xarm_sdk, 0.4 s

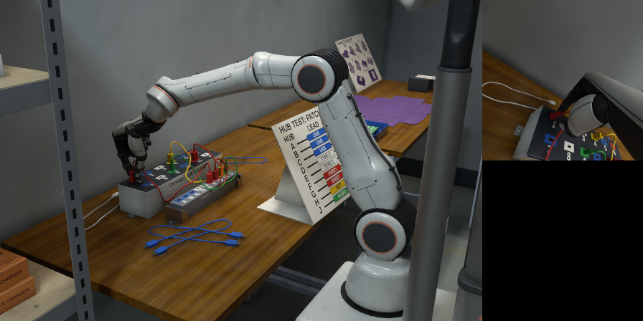R 789 18 991, 9 -11 -99, 99 -12 10, 0, tips 20 51 176, 23 77 178, 9 64 89, -14 61 80, -31 59 73. Base. Camera -224 1035 1560, 50 -79 -36, -84 -54 1
arm.set_servo_cartesian([788.8, 17.9, 991.2, 174.2, 5.4, 82.6])
arm.set_gripper_position(0)
arm.move_thumb(20.4, 51.2, 175.9)
arm.move_index(23.3, 76.8, 178.3)
arm.move_middle(9.0, 64.3, 89.1)
arm.move_ring(-14.1, 61.2, 79.7)
arm.move_little(-31.3, 59.3, 72.6)
base.move(0.0, 0.0, 0.0)

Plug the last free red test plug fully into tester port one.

arm.set_servo_cartesian([787.1, 17.5, 990.2, 174.7, 5.4, 82.5])
arm.move_thumb(23.0, 66.9, 171.1)
arm.move_index(26.5, 59.9, 171.7)
arm.move_middle(9.0, 63.5, 89.2)
arm.move_ring(-14.3, 61.6, 79.4)
arm.move_little(-30.7, 59.3, 72.6)
